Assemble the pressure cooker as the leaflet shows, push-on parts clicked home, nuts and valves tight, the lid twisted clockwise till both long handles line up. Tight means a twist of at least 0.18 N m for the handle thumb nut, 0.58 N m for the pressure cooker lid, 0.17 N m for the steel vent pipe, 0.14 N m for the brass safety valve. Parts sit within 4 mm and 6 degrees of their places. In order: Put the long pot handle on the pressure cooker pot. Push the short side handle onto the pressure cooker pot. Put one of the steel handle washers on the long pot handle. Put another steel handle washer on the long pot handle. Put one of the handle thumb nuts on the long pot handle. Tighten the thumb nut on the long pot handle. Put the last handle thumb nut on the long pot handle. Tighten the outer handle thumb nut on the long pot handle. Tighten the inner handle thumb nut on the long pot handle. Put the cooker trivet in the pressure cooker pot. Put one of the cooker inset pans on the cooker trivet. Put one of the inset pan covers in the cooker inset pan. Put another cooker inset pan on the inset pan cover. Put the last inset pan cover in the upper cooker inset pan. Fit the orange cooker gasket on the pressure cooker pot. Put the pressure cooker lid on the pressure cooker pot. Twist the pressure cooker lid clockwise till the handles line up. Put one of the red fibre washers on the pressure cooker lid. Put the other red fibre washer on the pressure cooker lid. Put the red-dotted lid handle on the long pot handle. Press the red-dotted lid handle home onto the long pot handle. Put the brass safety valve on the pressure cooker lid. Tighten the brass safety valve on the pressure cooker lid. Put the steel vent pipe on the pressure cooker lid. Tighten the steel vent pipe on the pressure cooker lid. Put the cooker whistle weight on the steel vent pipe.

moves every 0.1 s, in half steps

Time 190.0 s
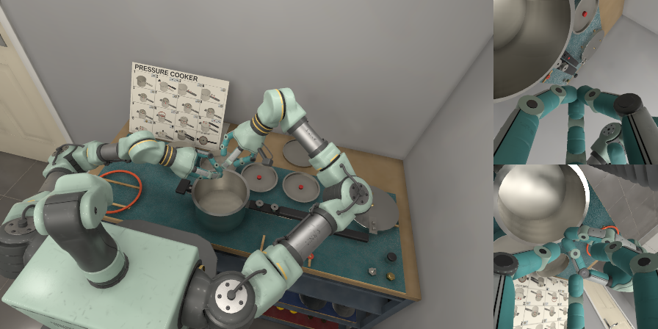C550 R503669395450586497414450495038t500472647i523513647m477513647e573648349 L493685395585552505520457588002t500511646i507497647m493496647e380686400

R538440497499502497500 L445462496501500516500t500521500i520487499m480488499
R556432490498504496500 L426454495503502524500
R581450470497510491500 L412450501509508533500i512493500
R599484451494516484500 L409454508513516541500m495497500
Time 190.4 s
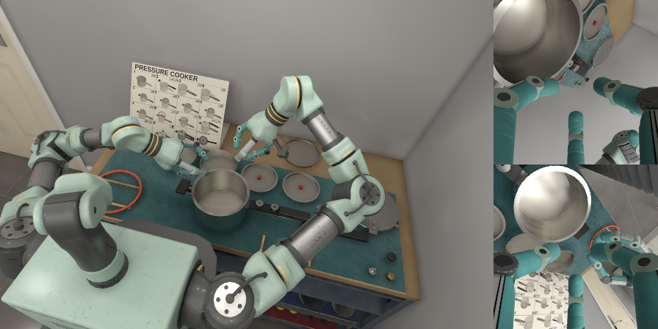C550 R514659392453588497412453499038t500473647i523513647m477513647e576640344 L479678395577564505529458586043t500530647i526485646m475486646e373673402

R610518435491520477500 L415462517519524547500t500501500
R611538426490524476500 L425470521522528549500
R611548423490524476500 L433478524522532549500
R611548423493526476500 L434480525521536548500
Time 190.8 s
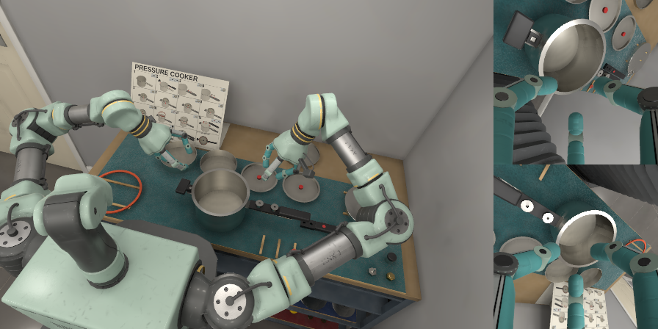C550 R534666379465594498407466515038t500473647i523513647m477513647e586640327 L465674399556583504555460573046t500531647i527485647m473485646e368653403

R608548424494526474500 L435480528518538548500
R607548425494526474500 L433480527516540547500
R607550425494526474500 L436482526513540548500
R608548424495526475500 L436484526512542547500
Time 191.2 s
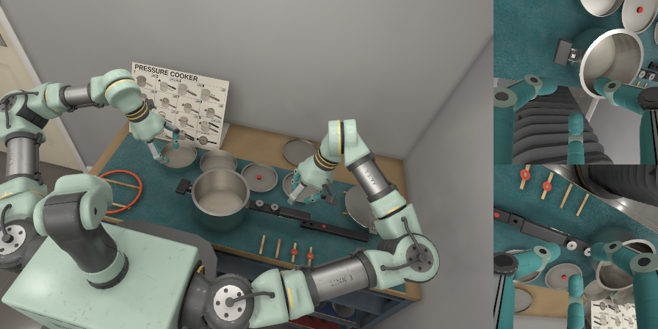C550 R554676366480598499407481531038t500473647i523513647m477513647e592642309 L453672405530595501581474553046t500531647i527485647m473485646e368638401

R608550424497528476500 L438484528507542546500
R607548425497528476500 L439484526506542545500
R599546430499526477500 L448486520503536538500
R586538438500522478500 L458488515501528530500
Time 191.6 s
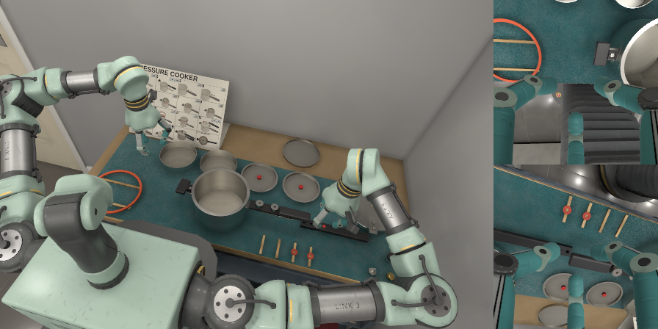C550 R574685353493600500412494547038t500473647i523513647m477513647e595646290 L443669409505600500595495531046t500531647i527485647m473485646e371625399

R563528454500516483500 L474492509
R542518471499510487500 L488496504500506507500
R520508485499506494500
hold
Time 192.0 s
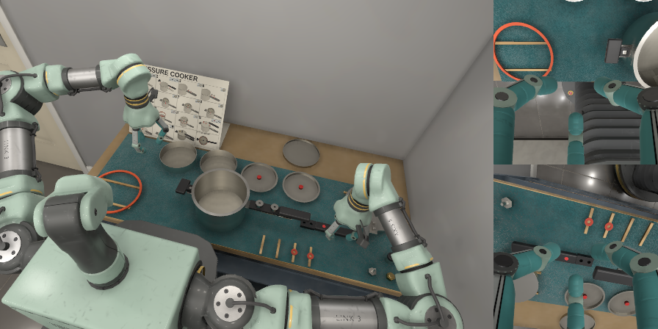C550 R581688348500600500415500552038t500473647i523513647m477513647e595649281 L440669410500600500596500526046t500531647i527485647m473485646e372621398

hold
hold
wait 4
R497494498t500499500i501501500m499501500
Rt500486503i513508503m487508503
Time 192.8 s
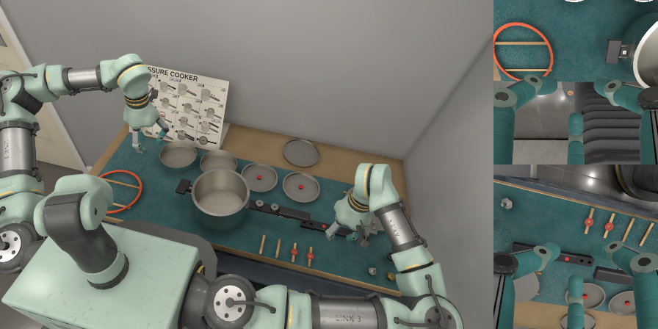C550 R581688347500600500415500552040t500472647i524514647m476514647e595649281 L440669410500600500596500526046t500531647i527485647m473485646e372621398

Rt500456501i538522502m462522502
R498498499t500434490i560534490m441534490
Rt500438479i559534479m441533479
Rt500460479i539522478m461522478
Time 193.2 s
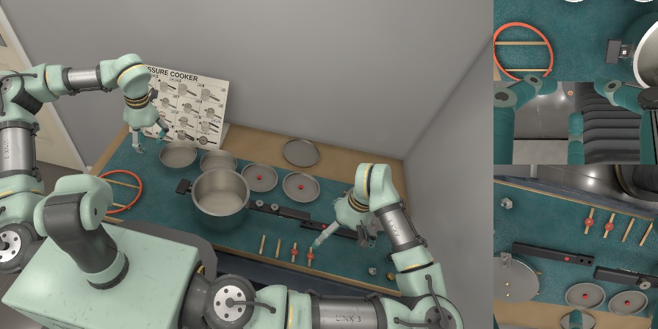C550 R581688347500600500415500552142t500402636i585549638m415549638e595649281 L440669410500600500596500527046t500531647i527485647m473485646e372621398

hold
Rt500491492
Rt500493494
Rt500499498
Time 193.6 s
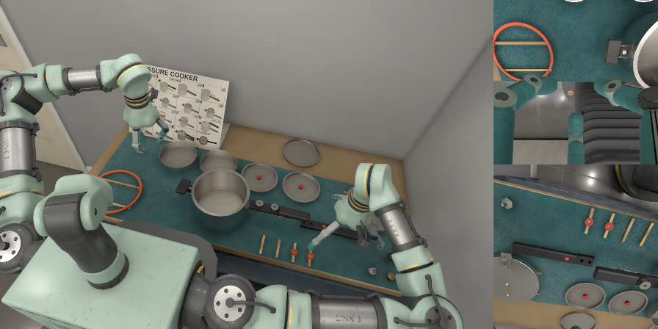C550 R581688347500600500415500552142t500391627i593554630m407554631e595649281 L440669410500600500596500527046t500531647i527485647m473485646e372621398

B500499501
B499495510
B498489526
B497481544
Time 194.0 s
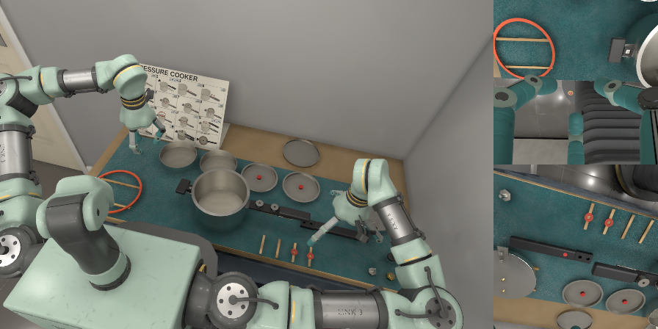C550 R581688352500600500413500548142t500391627i593554630m407553631e597649284 L437669409500600500595500531046t500531647i527485647m473485646e371621395

B496474558
B495469568
B495467573
B495468572
